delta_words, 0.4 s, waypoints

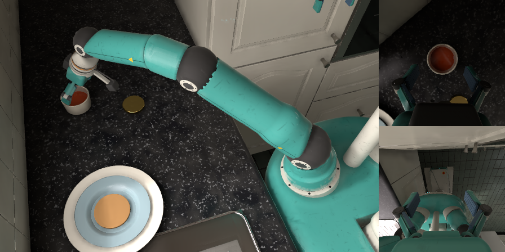R 424 626 880, 0 100 0, 95 0 30, 96. L -327 773 686, -39 91 16, 39 0 92, 96. Camera 859, 0 81 58, 100 -1 0

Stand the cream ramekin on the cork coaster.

R right 0 L left 25 down 63 away 12
